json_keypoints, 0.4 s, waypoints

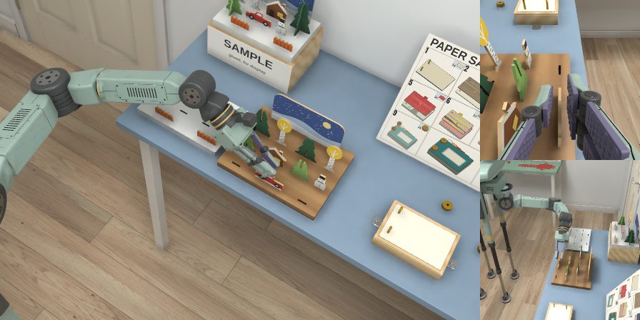R 676 -454 72, -6 -83 -56, -100 8 0, 16. Base. Camera -33 -696 1201, 51 23 -83, 48 -88 5
{"arm": {"points": [683.9, -354.3, 138.8, 694.2, -455.2, 72.1, 658.3, -452.4, 72.0]}, "base": [0.0, 0.0, 0.000]}

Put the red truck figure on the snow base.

{"arm": {"points": [684.0, -354.4, 99.9, 686.3, -454.6, 33.2, 666.3, -453.0, 33.1]}, "base": [-0.1, 0.0, 0.000]}
